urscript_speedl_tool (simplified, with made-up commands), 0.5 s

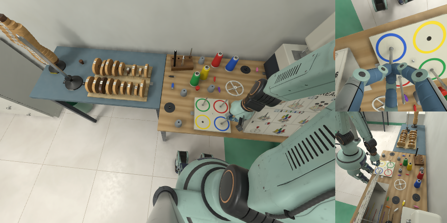R 318 611 206, 0 100 0, -62 0 78, 0, tips 0 -6 146, 5 3 146, -5 3 146. Base. Camera 740, 0 93 36, 100 0 0

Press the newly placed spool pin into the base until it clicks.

speedl(in_tool([0.000, -0.001, 0.029, 0.00, 0.00, 0.00]), a=5)
rq_move(255)
set_thumb([0.000, 0.005, -0.004])
set_index([-0.004, -0.003, -0.004])
set_middle([0.006, -0.003, -0.004])
set_base([0.000, 0.000, 0.000])
